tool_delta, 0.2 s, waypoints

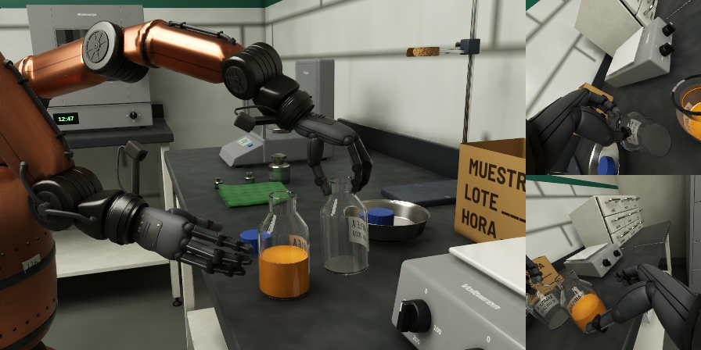R -50 219 565, 85 35 40, 43 0 -91, 81, tips 13 -11 103, 18 89 104, 3 90 105, -11 90 102. L 109 179 657, 19 98 -3, -89 19 41, 28, tips 14 -17 105, 17 -56 105, 3 -59 106, -11 -53 101. Camera 310, -1 24 97, 100 3 0

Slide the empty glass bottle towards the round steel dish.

R500500500t500500500i500500500m500501500r500501500 L500500499500500500485t500475493i500509497m501510497r501502499
